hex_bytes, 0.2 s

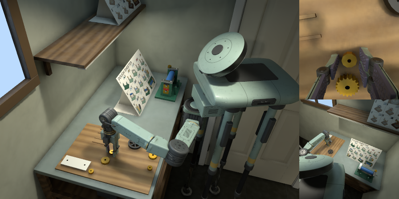R -174 1049 903, 0 100 0, 91 0 -42, 36. Base. Camera 1082, 2 61 79, 100 -3 0

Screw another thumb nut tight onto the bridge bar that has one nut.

800800804800800800DF6800800800
